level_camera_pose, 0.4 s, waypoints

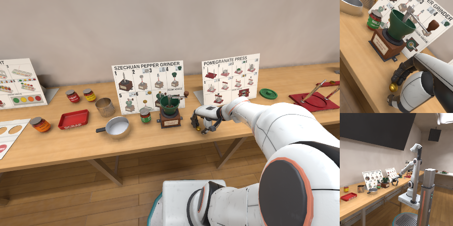R 172 603 426, -1 100 -1, -54 0 84, 38, tips 21 36 177, 34 95 178, 9 96 178, -14 57 93, -31 56 84. Base. Head -1 48. Camera 1426, 0 74 67, 100 0 0
R543651356499600499446500584038t500500500i500500500m500500500r500500500l500500500 B500500500 E500500

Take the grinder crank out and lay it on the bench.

R542640358500600499457500590074t500480500i500521500m500520500
